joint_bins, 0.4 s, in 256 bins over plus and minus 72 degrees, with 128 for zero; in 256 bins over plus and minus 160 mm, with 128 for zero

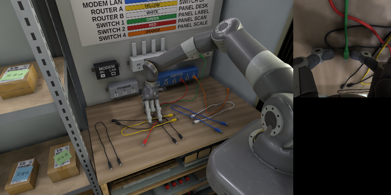R joints 34 76 50 78 -71 60 -157, 701 -13 6, 0 15 -99, -97 25 3, 34, tips 0 -30 158, 30 125 157, 0 28 160, -30 122 159. Torso joints 885. Base. Camera 2 438 711, 68 -44 -59, -56 -82 -4

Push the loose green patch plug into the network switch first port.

127 128 128 125 129 130 126 57 128 128 128 128 128 128 128 128 128 128 128 128 128 128 128 128
